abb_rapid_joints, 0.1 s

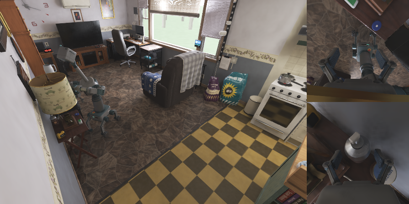R joints 124 37 -110 108 -136 57 -99, 692 -110 744, 75 14 -65, 18 -98 0, 88. L joints 142 39 -89 116 -60 97 -101, 436 122 896, 0 0 -100, 0 -100 0, 96. Torso joints 97. Base. Camera 1575 1529 1993, -77 -26 -59, -32 95 0
T_ROB_R: MoveAbsJ [123.9,36.9,-109.8,108.1,-136.1,56.7,-98.9], vmax, fine, tool0;
T_ROB_R: g_MoveTo 87.5;
T_ROB_L: MoveAbsJ [142.1,38.7,-89.1,115.7,-60.2,97.3,-100.9], vmax, fine, tool0;
T_ROB_L: g_MoveTo 96.0;
Set_torso [96.6];
Set_base [0.0,0.0,0.0];

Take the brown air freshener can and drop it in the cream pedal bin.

T_ROB_R: MoveAbsJ [121.8,35.2,-110.1,104.2,-137.3,54.5,-99.3], vmax, fine, tool0;
T_ROB_L: MoveAbsJ [141.9,38.8,-89.2,115.7,-60.3,97.1,-101.0], vmax, fine, tool0;
Set_torso [97.7];
Set_base [0.1,0.0,0.0];
